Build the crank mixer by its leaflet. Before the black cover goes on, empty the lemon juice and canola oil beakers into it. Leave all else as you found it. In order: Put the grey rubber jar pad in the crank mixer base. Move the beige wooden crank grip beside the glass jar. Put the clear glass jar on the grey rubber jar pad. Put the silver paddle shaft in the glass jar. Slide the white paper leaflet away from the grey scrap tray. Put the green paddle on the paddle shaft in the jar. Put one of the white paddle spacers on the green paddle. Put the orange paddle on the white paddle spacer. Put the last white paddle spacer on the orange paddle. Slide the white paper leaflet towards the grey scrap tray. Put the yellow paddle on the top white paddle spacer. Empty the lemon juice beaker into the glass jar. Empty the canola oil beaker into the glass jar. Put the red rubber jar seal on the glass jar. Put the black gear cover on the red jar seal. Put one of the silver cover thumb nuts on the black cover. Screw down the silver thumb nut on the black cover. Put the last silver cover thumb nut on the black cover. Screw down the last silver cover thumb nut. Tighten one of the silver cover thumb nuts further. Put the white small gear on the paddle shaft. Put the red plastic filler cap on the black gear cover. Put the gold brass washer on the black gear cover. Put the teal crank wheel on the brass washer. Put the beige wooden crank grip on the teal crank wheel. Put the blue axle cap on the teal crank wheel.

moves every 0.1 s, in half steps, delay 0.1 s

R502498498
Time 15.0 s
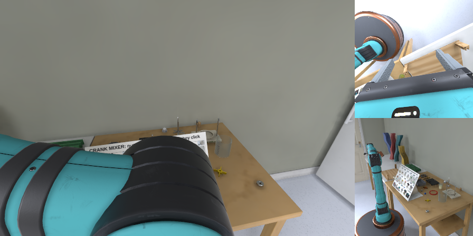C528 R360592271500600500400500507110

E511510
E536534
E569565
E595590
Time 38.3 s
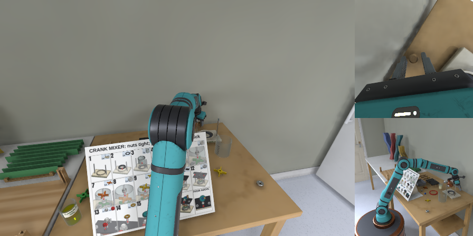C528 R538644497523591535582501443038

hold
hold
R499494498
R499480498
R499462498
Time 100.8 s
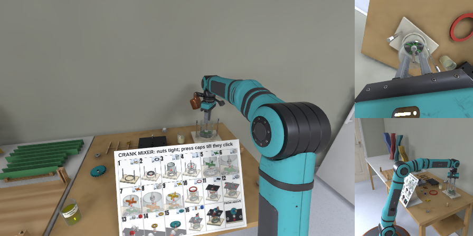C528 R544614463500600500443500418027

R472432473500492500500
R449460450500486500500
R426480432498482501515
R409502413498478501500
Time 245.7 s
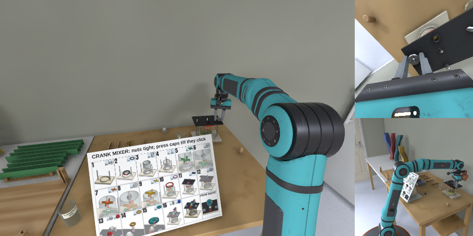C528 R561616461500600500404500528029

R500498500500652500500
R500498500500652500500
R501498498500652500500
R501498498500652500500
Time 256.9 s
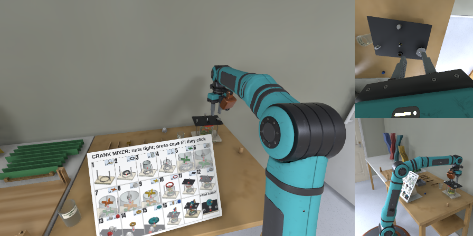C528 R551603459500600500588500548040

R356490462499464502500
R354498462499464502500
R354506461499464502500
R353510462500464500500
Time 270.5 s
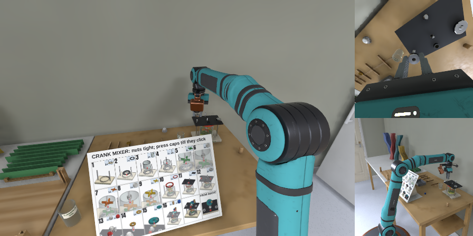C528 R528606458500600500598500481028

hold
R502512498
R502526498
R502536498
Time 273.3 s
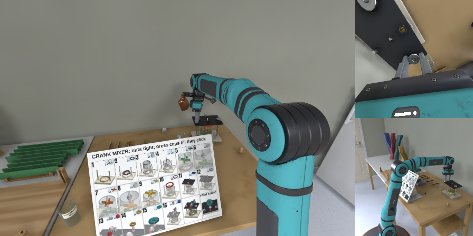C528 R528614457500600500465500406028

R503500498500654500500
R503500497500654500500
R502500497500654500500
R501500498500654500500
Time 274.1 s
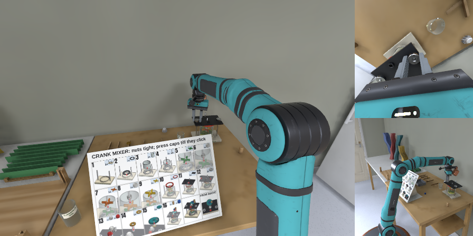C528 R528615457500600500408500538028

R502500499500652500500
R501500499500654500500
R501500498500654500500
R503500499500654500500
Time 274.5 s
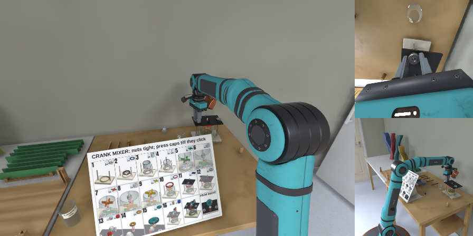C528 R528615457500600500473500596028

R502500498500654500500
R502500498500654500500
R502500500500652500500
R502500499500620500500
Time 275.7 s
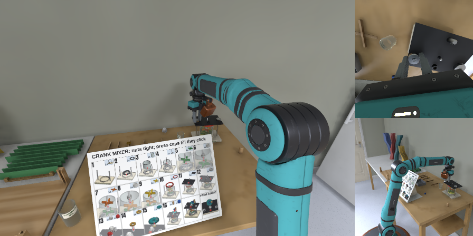C528 R528615457500600500583500556028

hold
hold
R502496497500498500500
R501496498500468500500
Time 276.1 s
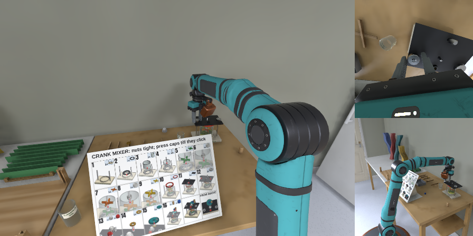C528 R528615458500600500583500556037

R501496498500424500500
R501498498500384500500
R501498499500362500500
R502498499501354502500
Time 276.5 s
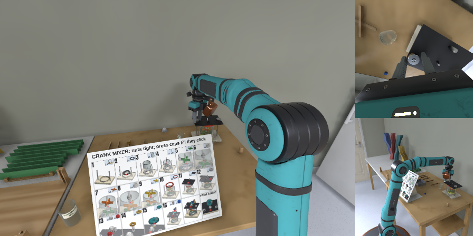C528 R528615458500600500556500583037

R501498497501350502500
R501496497501348502500
R502496498500348500500
R502496498502348500500
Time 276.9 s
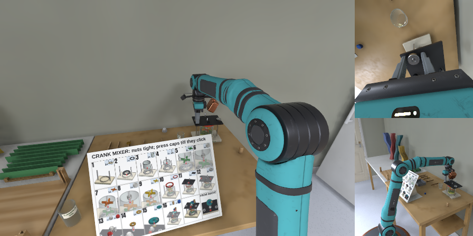C528 R528615458500600500490500599037

R503498499502348501500
R502498496502348501500
R503498497500348500500
R500496497500348500500
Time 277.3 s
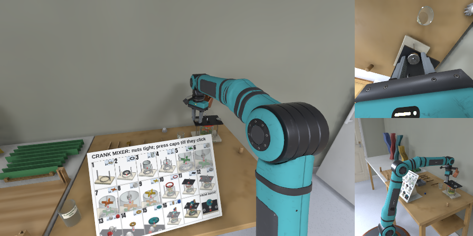C528 R528615458500600500415500553037

R501496497500348500500
R501496498500348500500
R502498498500348502500
R502498498500348502500
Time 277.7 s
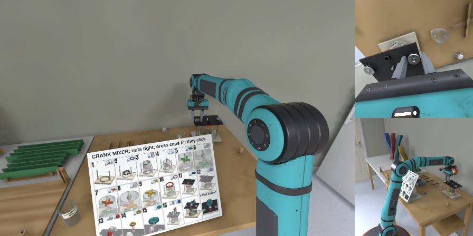C528 R528615457500600500401500486037

R503498499499348502500
R501498498500348500500
R501496499500348500500
R502496499500348500500
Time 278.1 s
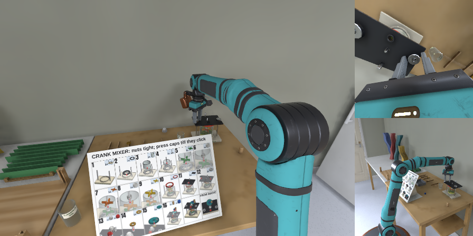C528 R528615458500600500442500419037

R502496499500348500500
R502498498500350502500
R502498498500350502500
R500498498500348500500
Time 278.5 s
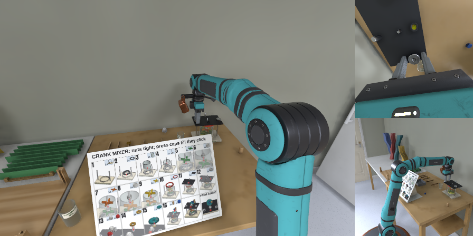C528 R528615458500600500528500404037

R501496498500348500500
R501496498500348500500
R503496497500368500500
R503498498500410500500
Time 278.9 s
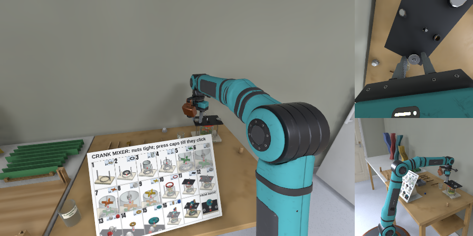C528 R528615458500600500584500445037

R501498497
hold
hold
hold
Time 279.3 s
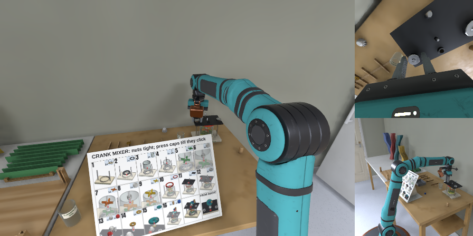C528 R528615458500600500598500481037

hold
hold
R502496498500500500463
hold
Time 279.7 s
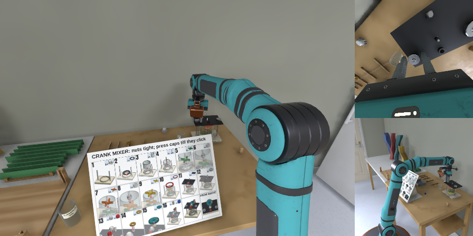C528 R528615458500600500598500481035

hold
hold
R502496498500514500500
R502498498500554500500
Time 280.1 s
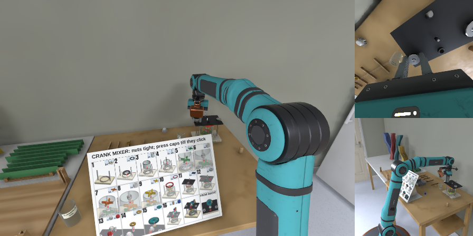C528 R528615457500600500598500481028

R502498498500596500500
R501498498500628500500
R502498499500644500500
R502498499500650500500
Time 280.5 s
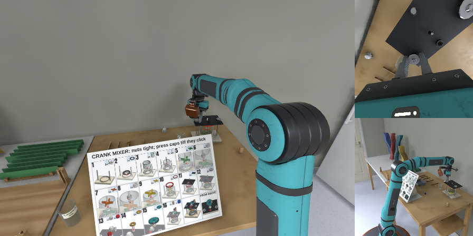C528 R528615457500600500579500438028

R501498499500652500500
R501498498500652500500
R501498498500652500500
R500498498500652500500
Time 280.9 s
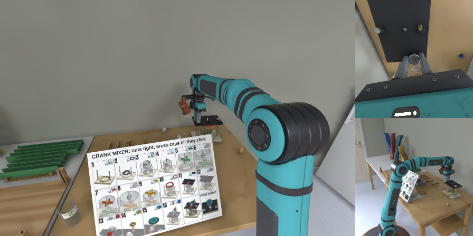C528 R528615457500600500520500402028

R502498498500652500500
R502498500500652500500
R502498499500652500500
R502498499500652500500
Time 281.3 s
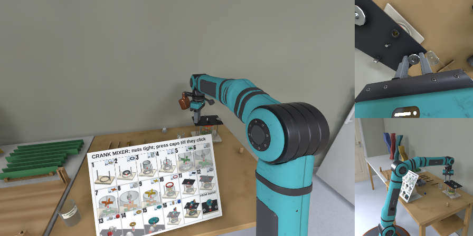C528 R528615457500600500443500418028

R501498499500652500500
R501498498502652501500
R501498498502652501500
R502498500502652500500
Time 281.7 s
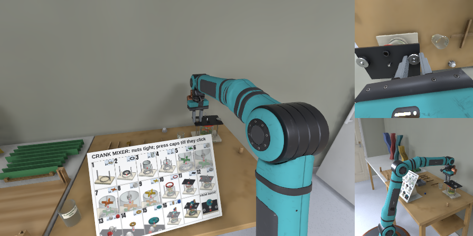C528 R528615457500600500400500494028

R502498500500652500500
R502498500500652500500
R502498499500652500500
R502498499500652500500
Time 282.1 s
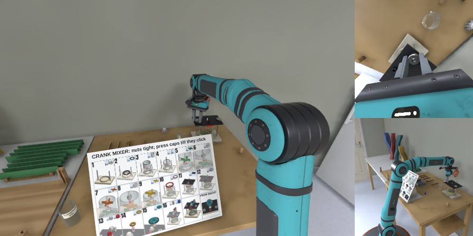C528 R528615457499600500426500568028

R501498499500652500500
R503498499501652498500
R503498499501652498500
R502498498500652500500
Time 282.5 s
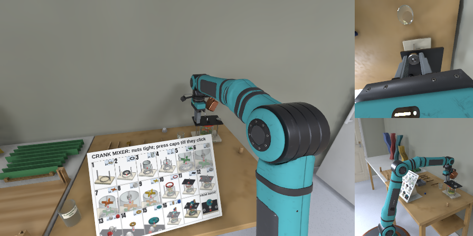C528 R528615457499600500488500599028

R502498498500652500500
R502498499500646500500
R502498499500610500500
R502498499500568500500
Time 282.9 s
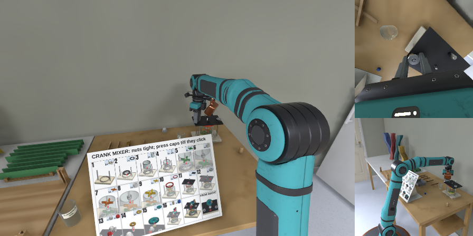C528 R528615457500600500563500578028

hold
hold
hold
hold
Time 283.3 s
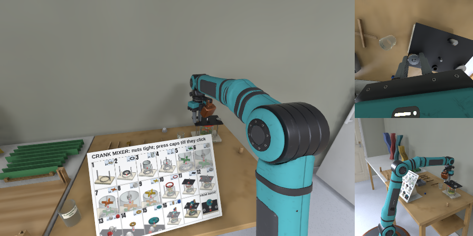C528 R528615457500600500583500556028

hold
R501498498500500500515
R501498498500500500509
hold
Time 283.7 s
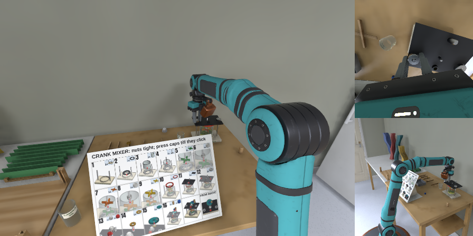C528 R528615457500600500583500556034

R502496497500472500500
R502496497500428500500
R501496498500388500500
R501496498500362500500
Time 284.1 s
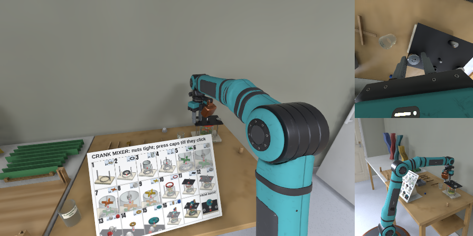C528 R528615457500600500576500565037

R502498499500354500500
R501498497500350500500
R501498497500348500500
R502496498500348500500
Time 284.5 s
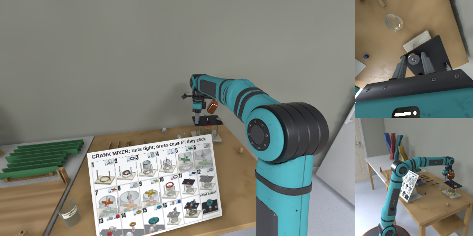C528 R528615458500600500502500600037

R502496498500348502500
R502496499501348502500
R501498498502348501500
R501498498502348501500
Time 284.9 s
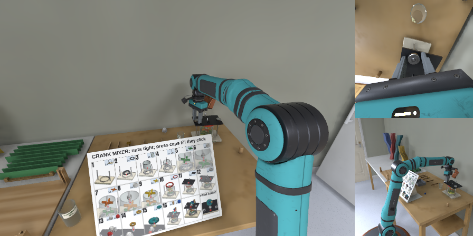C528 R528615458500600499437500577037

R500498497500348500500
R501498497500348500500
R501496498500348500500
R502496498500348502500
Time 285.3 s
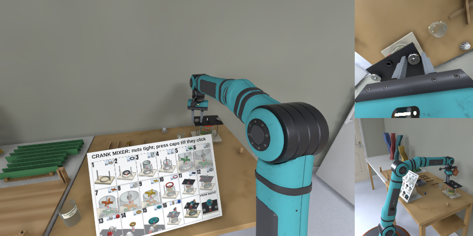C528 R528615458500600500400500498037

R502496498500348502500
R503498499500348500500
R501498498500348500500
R501498499500348500500
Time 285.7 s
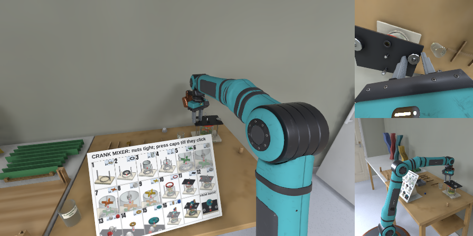C528 R528615458500600500425500433037

R502496499500348500500
R502496499500348500500
R501496498500350500500
R502498498500350500500
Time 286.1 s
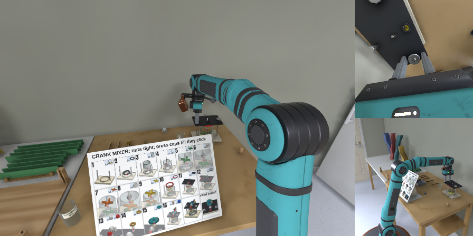C528 R528615458500600500497500400037

R503498496498348502500
R501498496497348501500
R501496498500348500500
R501496499500366500500
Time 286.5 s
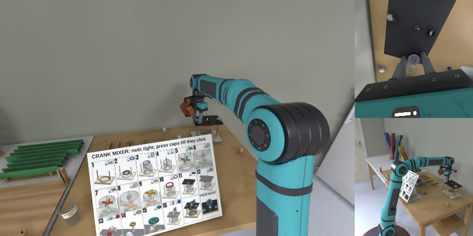C528 R528615457500600500569500428037

R502496499500406500500
hold
hold
R502498498
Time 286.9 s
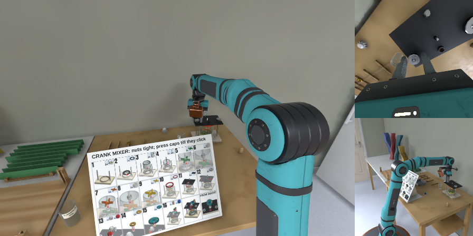C528 R528615458500600500598500478037

hold
hold
hold
R502498498500500500463
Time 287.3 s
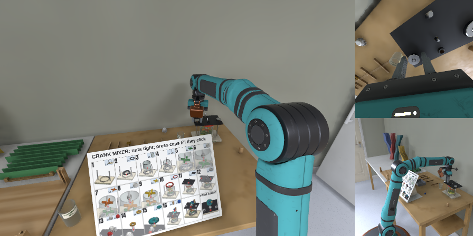C528 R528615458500600500598500481037

hold
hold
hold
R502498498500512500500
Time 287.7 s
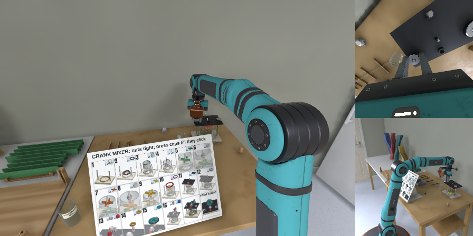C528 R528615458500600500598500481028

R502498498500552500500
R502498498500596500500
R501498498500630500500
R501498497500644500500
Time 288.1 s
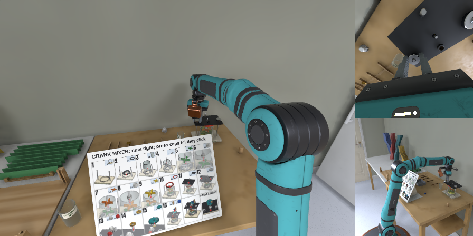C528 R528615458500600500592500462028

R502498499500650500500
R501498499500650500500
R501498498500652500500
R501498498500652500500
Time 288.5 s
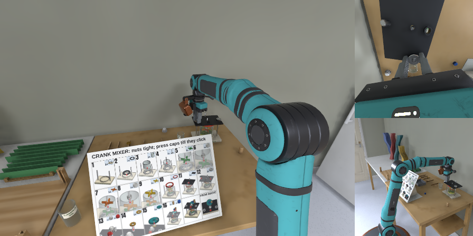C528 R528615457500600500539500408028

R500498498500652500500
R500498498500652500500
R502498500500652500500
R502498499500652500500
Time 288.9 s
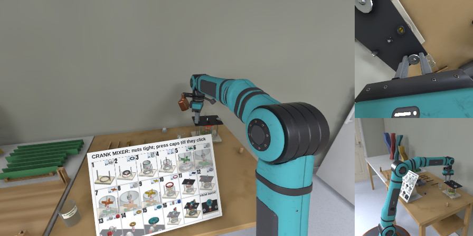C528 R528615457500600500452500412028

R502498499502652499500
R501498499501652499500
R501498498501652498500
R500498500501652498500
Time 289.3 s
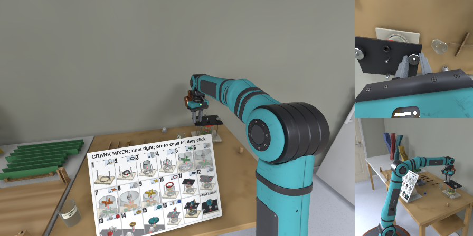C528 R528616457500600500407499464028

R502498500500652498500
R502498500500652498500
R502498500500652500500
R502498499500652500500
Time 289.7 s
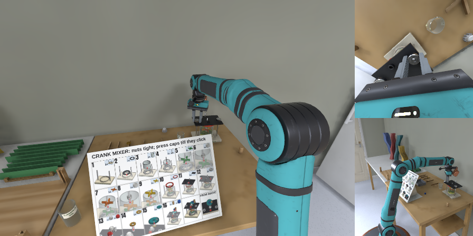C528 R528616457500600500409500543028

R502498499500652500500
R501498499500652500500
R503498499500652500500
R503498499500652500500
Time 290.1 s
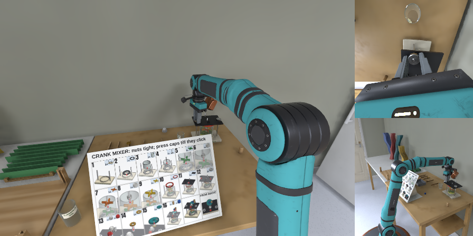C528 R528616457499600500468500595028

R502498498500652500500
R502498498500652500500
R502498499500646500500
R502498499500612500500
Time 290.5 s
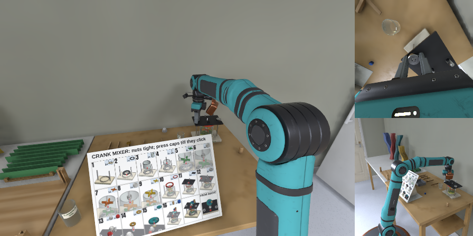C528 R528616457500600500546500589028

hold
hold
hold
R501498498500504500500
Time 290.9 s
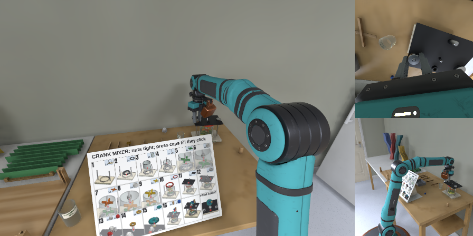C528 R528616457500600500582500557028

hold
hold
hold
hold
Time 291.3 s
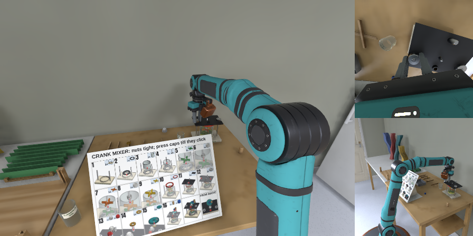C528 R528616457500600500583500556028

R501498498500500500514
R501498498500500500509
hold
hold
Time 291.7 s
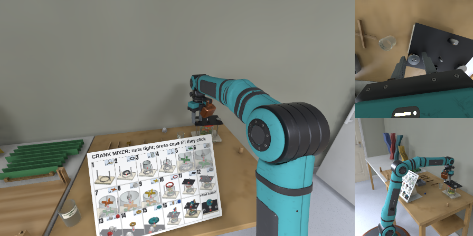C528 R528616458500600500583500556038

R502496497500496500500
R502496497500464500500
R501496498500420500500
R501496498500382500500
